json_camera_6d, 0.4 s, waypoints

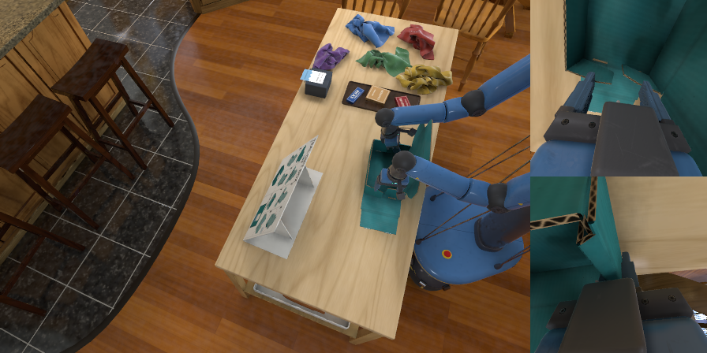R 587 -117 1473, 50 52 69, 25 -85 46, 13. L 489 49 1330, 8 44 89, 98 13 -15, 76. Base. Camera 1296, -7 -49 -87
{"right": {"position": [0.587, -0.117, 1.473], "rotation": [-0.826, 0.059, 0.561, 0.252, -0.851, 0.460], "gripper": 0.013}, "left": {"position": [0.489, 0.049, 1.330], "rotation": [0.180, -0.889, 0.422, 0.981, 0.128, -0.149], "gripper": 0.076}, "base": [0.000, 0.000, 0.000]}

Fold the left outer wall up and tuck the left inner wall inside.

{"right": {"position": [0.588, -0.119, 1.475], "rotation": [-0.824, 0.079, 0.561, 0.243, -0.846, 0.476], "gripper": 0.008}, "left": {"position": [0.490, 0.053, 1.337], "rotation": [0.182, -0.887, 0.426, 0.980, 0.130, -0.148], "gripper": 0.076}, "base": [0.000, 0.000, 0.001]}
